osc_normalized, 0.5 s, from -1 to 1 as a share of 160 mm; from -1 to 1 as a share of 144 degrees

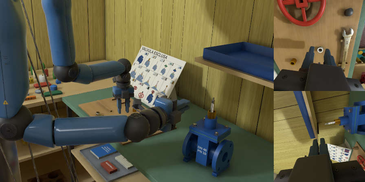R 521 -16 1091, 68 73 0, 0 0 -100, 7. L 301 461 845, 1 0 -100, -95 -31 0, 29. Base. Camera 373 -938 1497, 0 93 -37, 100 1 2

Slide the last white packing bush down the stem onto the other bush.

[0.000, 0.000, 0.000, 0.000, 0.000, 0.000, 0.82, -0.061, 0.063, -0.040, 0.000, 0.001, 0.002, 0.39, 0.000, 0.000, 0.000]
